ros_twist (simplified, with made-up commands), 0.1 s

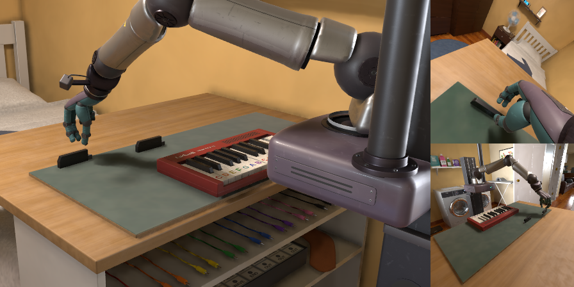R 747 147 74, 0 0 -100, 100 5 0, 22, tips 15 28 125, 24 65 126, 6 66 125, -10 40 66, -22 39 60. Base. Camera -356 820 496, 65 -69 -32, -72 -69 3

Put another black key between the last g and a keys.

twist: {linear: {x: 0.002, y: 0.039, z: -0.049}, angular: {x: 0.00, y: 0.00, z: 0.00}}
gripper: {position: 0.022}
thumb: {thumb_x: 0.000, thumb_y: 0.000, thumb_z: 0.000}
index: {index_x: 0.000, index_y: 0.000, index_z: 0.000}
middle: {middle_x: 0.000, middle_y: 0.000, middle_z: 0.000}
ring: {ring_x: 0.000, ring_y: 0.000, ring_z: 0.000}
little: {little_x: 0.000, little_y: 0.000, little_z: 0.000}
cmd_vel: {linear: {x: 0.000, y: 0.000}, angular: {z: 0.00}}
